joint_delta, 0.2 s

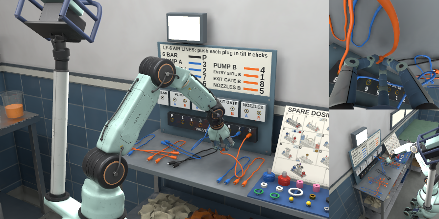R joints 6 25 98 30 26 -139, 595 -17 932, 43 15 -89, -32 95 1, 5, tips 0 -22 145, 2 1 146, -7 0 149. Torso joints 230. Base. Camera -728 -995 1677, 67 67 -32, 70 -71 -3

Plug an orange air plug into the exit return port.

R507432517419541610543t500532481i462478456m545478450 B500500500
